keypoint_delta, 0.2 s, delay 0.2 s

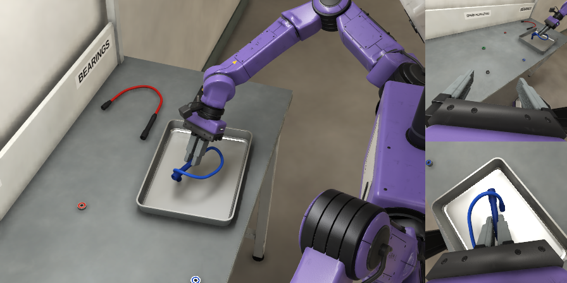R -28 1064 1069, -31 87 -39, -79 0 61, 12. L -25 918 385, -45 53 72, 86 4 51, 94. Base. Camera 1985, 1 68 73, 100 -2 0

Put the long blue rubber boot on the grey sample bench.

R503500445458499532487499526 L500500500 B500500500
